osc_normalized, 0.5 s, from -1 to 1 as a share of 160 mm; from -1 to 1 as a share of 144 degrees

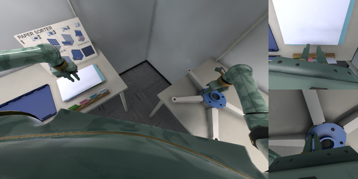R 472 -427 67, -1 0 -100, 39 -92 0, 8. L 365 454 128, 0 0 -100, 53 -85 0, 24. Base. Camera 114 12 617, 45 9 -89, 19 -98 0

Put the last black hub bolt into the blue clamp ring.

[0.003, 0.000, 0.005, 0.001, -0.002, -0.435, 1.00, 0.000, 0.000, 0.000, 0.000, 0.000, 0.000, 0.56, 0.000, 0.000, 0.000]
